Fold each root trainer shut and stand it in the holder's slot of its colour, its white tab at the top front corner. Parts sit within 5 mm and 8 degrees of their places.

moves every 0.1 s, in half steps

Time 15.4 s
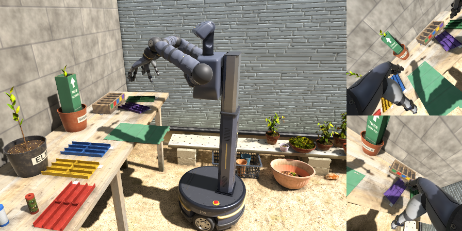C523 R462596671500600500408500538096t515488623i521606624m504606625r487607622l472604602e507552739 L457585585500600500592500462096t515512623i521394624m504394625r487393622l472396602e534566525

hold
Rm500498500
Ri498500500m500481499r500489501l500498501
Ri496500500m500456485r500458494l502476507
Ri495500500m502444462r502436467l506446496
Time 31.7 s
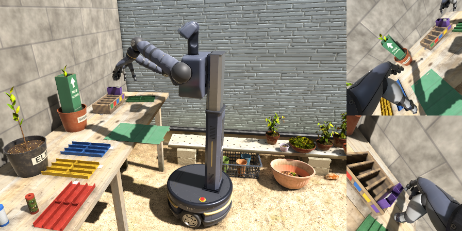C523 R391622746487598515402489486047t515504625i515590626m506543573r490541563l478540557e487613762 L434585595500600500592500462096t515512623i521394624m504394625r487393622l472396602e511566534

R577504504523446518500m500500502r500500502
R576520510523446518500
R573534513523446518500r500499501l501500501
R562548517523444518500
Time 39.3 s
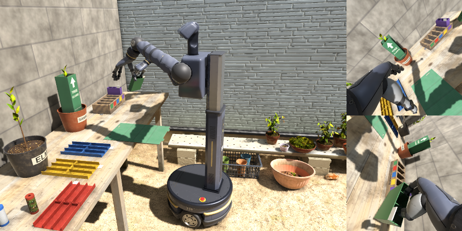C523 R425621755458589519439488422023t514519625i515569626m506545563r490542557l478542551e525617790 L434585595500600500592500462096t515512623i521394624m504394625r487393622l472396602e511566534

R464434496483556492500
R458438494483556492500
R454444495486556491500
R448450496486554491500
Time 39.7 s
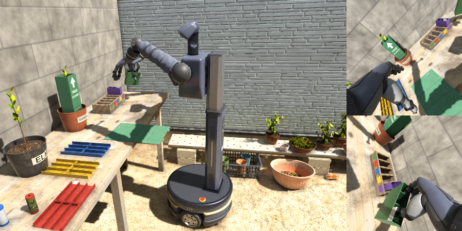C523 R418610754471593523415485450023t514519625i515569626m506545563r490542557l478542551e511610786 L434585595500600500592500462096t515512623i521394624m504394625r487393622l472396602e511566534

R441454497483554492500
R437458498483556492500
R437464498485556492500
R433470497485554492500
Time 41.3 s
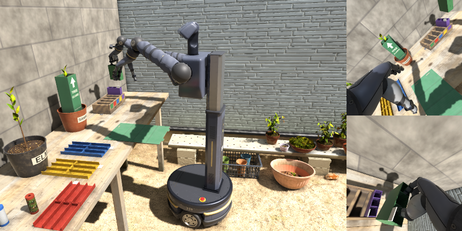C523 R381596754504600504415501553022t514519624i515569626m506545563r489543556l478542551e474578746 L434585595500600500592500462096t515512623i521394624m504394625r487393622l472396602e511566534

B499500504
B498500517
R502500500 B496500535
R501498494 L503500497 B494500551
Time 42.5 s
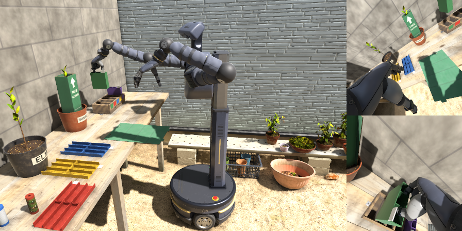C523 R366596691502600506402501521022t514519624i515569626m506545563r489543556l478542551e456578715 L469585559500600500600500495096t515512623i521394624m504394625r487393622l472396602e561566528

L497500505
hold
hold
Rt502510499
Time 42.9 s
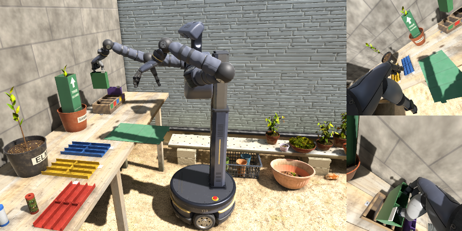C523 R365596692502600505402501522022t514519624i515569626m506545563r489543556l478542551e456578715 L468585560500600500600500495096t515512623i521394624m504394625r487393622l472396602e561566528

R502498499
hold
hold
hold
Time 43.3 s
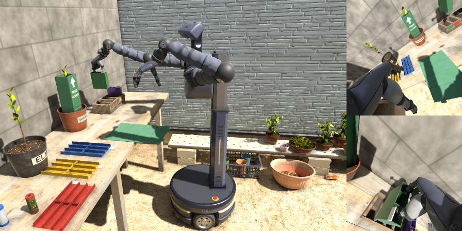C523 R366596692502600505402501522022t515519625i515569626m506545563r489543556l478542551e456578716 L468585560500600500600500495096t515512623i521394624m504394625r487393622l472396602e561566528

R499502496496498501500
R496508491493496503500
R496538493
R499568498
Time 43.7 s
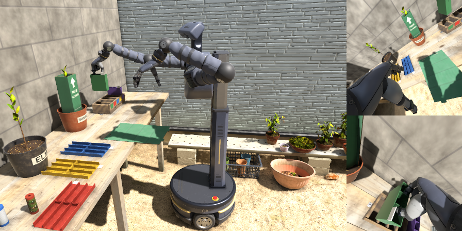C523 R365601691501600503402501520022t515519625i515569626m506545563r489543556l478542551e456581717 L468585559500600500600500495096t515512623i521394624m504394625r487393622l472396602e561566528

R500584502498500500500
R500584502
R502584500
R502578500
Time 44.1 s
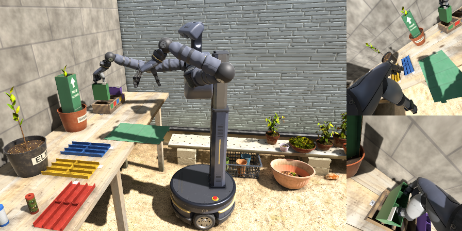C523 R365619691501600502402501520022t515519625i515569626m506545563r489543556l478542551e456595721 L468585560500600500600500495096t515512623i521394624m504394625r487393622l472396602e561566528

R500564500
R500548500
R500546500
R500552500
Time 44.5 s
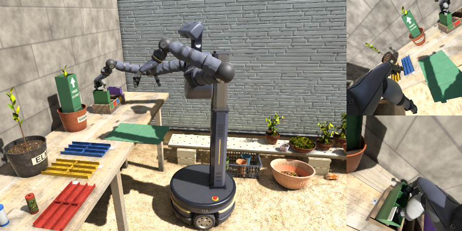C523 R365629691501600502402501520022t515519625i515569626m506545563r489543556l478542551e457602722 L468585560500600500600500495096t515512623i521394624m504394625r487393622l472396602e561566528

R500550500
R500546500
R500536500
R502524500
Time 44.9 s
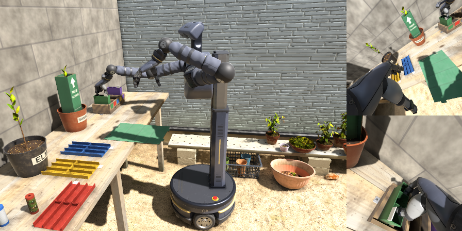C523 R365639691501600502402501520022t515519625i515569626m506545563r489543556l478542551e458607722 L468585560500600500600500495096t515512623i521394624m504394625r487393622l472396602e561566528

R502510500e501500506
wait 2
R500502500
Rt501507499i501493499
R500500500t500502500i500498500
R500498500t500499500i500501500
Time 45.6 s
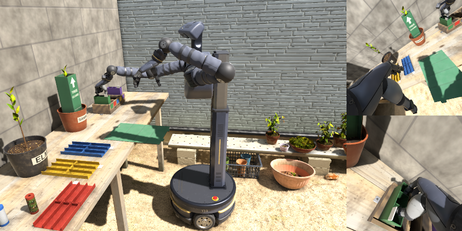C523 R365640691501600502402501520023t515519625i515570626m506545563r489543556l478542551e458607723 L468585560500600500600500495096t515512623i521394624m504394625r487393622l472396602e561566528

R500492500t500498500i500502500
R500484500t500497500i500503500
R500468500t500496500i500504500
R503454505502498500500t500490500i500512500m500499505r500498503l501498503
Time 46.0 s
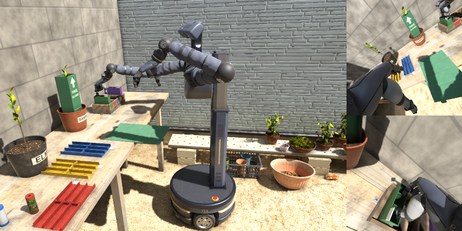C523 R365636691501600502402501520029t515515625i515574626m506545563r489543556l478542551e458606723 L468585560500600500600500495096t515512623i521394624m504394625r487393622l472396602e561566528

R519446525507486506500t500486499i500517499m500500506r501497504l500499503
R534450549512474509500t500490499m500500506r501498507l500499504
R545464564516462512500m500500506r500499505
R547476564520452513500t500499500i500502500m500499505l501498504
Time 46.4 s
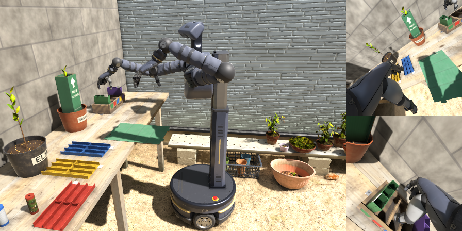C523 R372626701492599511400492498048t515504624i515590625m506544571r490540563l478541556e461607737 L468585560500600500600500495096t515512623i521394624m504394625r487393622l472396602e561566528

R547486562523448514500r500500502
R547488560523448516500m500500502r500500502l501499503
R547490560523448516500r500500502e555506599
R547492562523448516500e560502594
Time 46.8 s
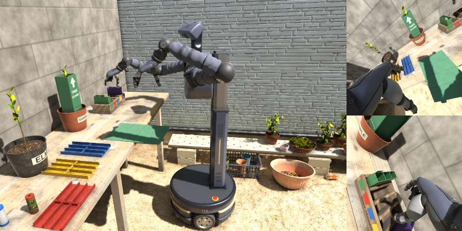C523 R380624712477595521408486463048t515504624i515590625m506544574r490540565l479539559e472611758 L468585559500600500600500495096t515512623i521394624m504394625r487393622l472396602e561566528

R549494565521448515500r500500501l500500501
R548496567521450515500
R546496566521450515500
R547498564523448514500
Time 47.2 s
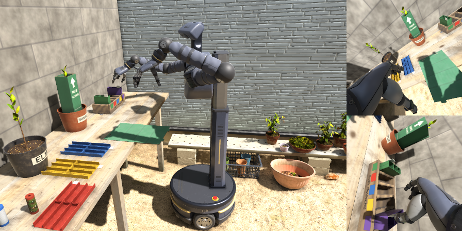C523 R390622726457587524430485430048t515504624i515590625m506544574r490540566l479539560e487611775 L468585560500600500600500495096t515512623i521394624m504394625r487393622l472396602e561566528

R547498564523448514500
R546500566521448515500
R546500568521448515500
R546502568523450516500
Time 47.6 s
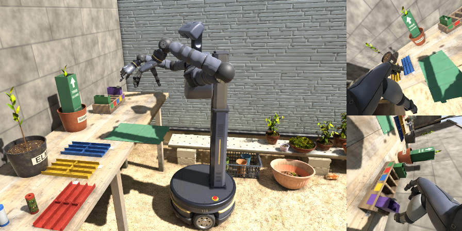C523 R401622742437576517468495405048t515504624i515590625m506544574r490540566l479539560e503608787 L468585560500600500600500495096t515512623i521394624m504394625r487393622l472396602e561566528

R546506568523450516500
R541510563521452515500
R525506541514468509500
hold
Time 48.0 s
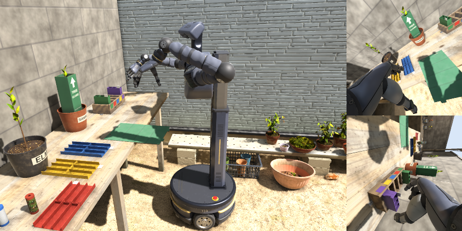C523 R408623752427568508495506400048t515504624i515590625m506544574r490540566l479539560e515605792 L468585560500600500600500495096t515512623i521394624m504394625r487393622l472396602e561566528

hold
hold
hold
B500500505
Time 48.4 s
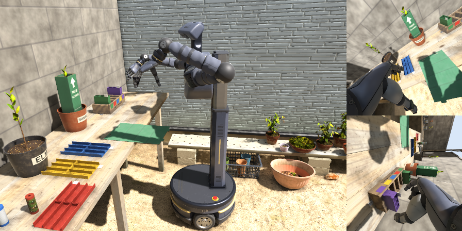C523 R408623751428569508495506400048t515504624i515590625m506544574r490540566l479539560e514605792 L468585559500600500600500495096t515512623i521394624m504394625r487393622l472396602e561566528

B500500513
B500500524
B500500534
R499498496 L501500496 B500500543
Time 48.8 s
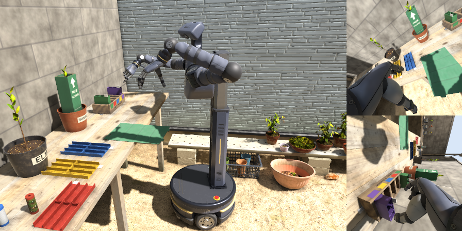C523 R401623740427569502503506400048t515504624i515590625m506544574r490540566l479539560e506605790 L476585553500600500600500503096t515512623i521394624m504394625r487393622l472396602e569566529

L502500499 B500500551
R500500498 L502500499 B500500558
B500500565
R500500498 B500500571
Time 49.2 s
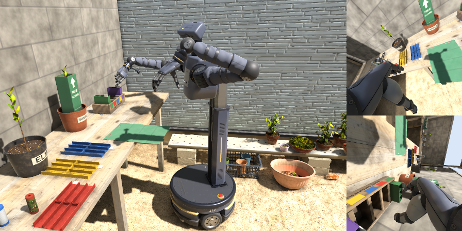C523 R389623711428569489521506402048t515504624i515590625m506544574r490540566l479539560e484605780 L496585541500600500598500520096t515512623i521394624m504394625r487393622l472396602e590566534

B500500575
L502500499 B500500579
B500500581
R500500500 B500500582
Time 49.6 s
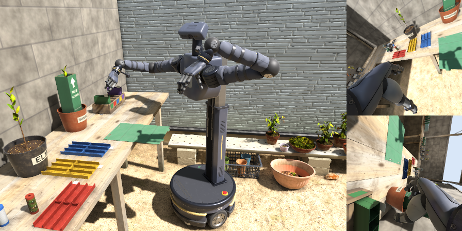C523 R381623671433569473543506410048t515504624i515590625m506544574r490540566l479539560e458605761 L525585531500600500590500543096t515512623i521394624m504394625r487393622l472396602e618566546

B500500582
B500500581
B500500579
B500500575
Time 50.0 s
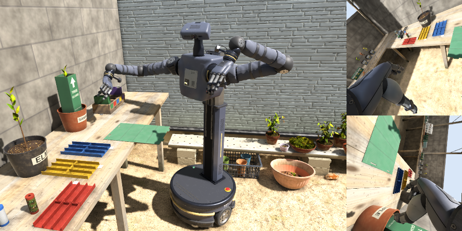C523 R382623630441569457563506423048t515504624i515590625m506544574r490540566l479539560e436605735 L556585528500600500578500563096t515512623i521394624m504394625r487393622l472396602e643566565

B500500570
B500500563
L498500501 B500500556
R500500502 B500500549
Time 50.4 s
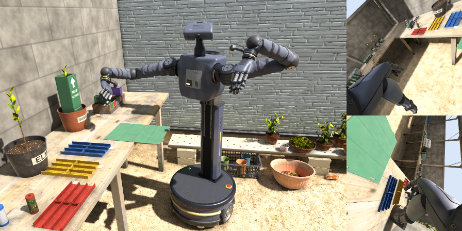C523 R389623602449569448575506434048t515504624i515590625m506544574r490540566l479539560e423605711 L577585530500600500566500575096t515512623i521394624m504394625r487393622l472396602e659566584

B500500541
R500500502 B500500532
B500500522
R497500503 L498498500 B500500512
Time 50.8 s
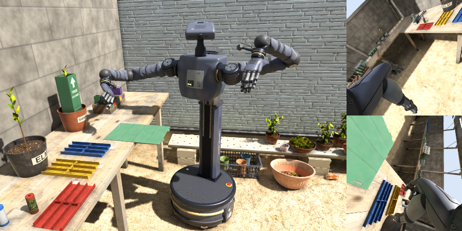C523 R396623585455569443581506442048t515504624i515590625m506544574r490540566l479539560e419605698 L591585534500600500558500582096t515512623i521394624m504394625r487393622l472396602e666566595

R497500503 L496498499 B502500505
B508500504
B517500509
B527501515
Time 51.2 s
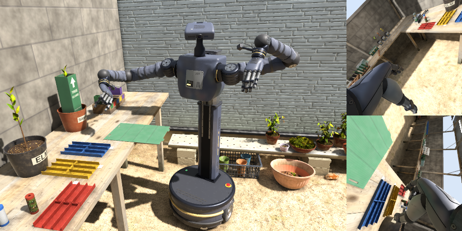C523 R395622579456568442583506444048t515504624i515590625m506544574r490540566l479539560e416605693 L590584531500600500556500583096t515512623i521394624m504394625r487393622l472396602e665566594

L497504493 B537501520
B546501523
R499502496 B553501527
L499500498 B558502532
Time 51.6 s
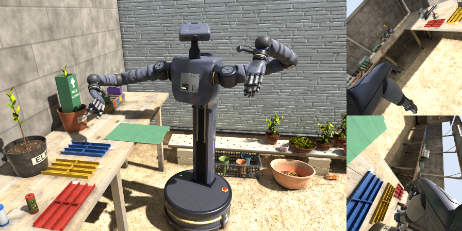C523 R390623550460569439587506450048t515504624i515590625m506544574r490540566l479539560e404605668 L589585517500600500550500587096t515512623i521394624m504394625r487393622l472396602e659566586

B563502535
B567502536
R501500496 B569502537
B570503538
